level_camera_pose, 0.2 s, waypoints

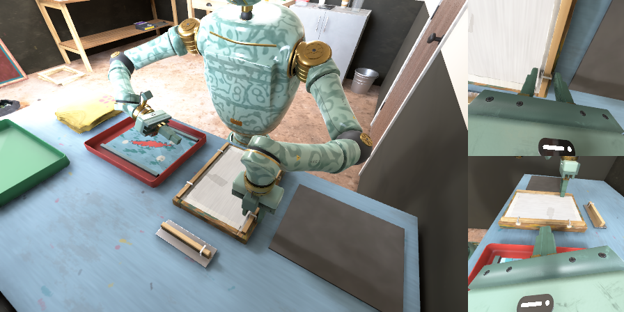R -169 448 547, 81 34 -48, -40 -28 -87, 0. L 66 507 317, -1 100 1, 87 1 -50, 33. Base. Camera 1349, 2 68 73, 100 -3 0
R458612387581534452460472413000 L517627329499600501587501450033 B500500500

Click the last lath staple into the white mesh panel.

L516625329
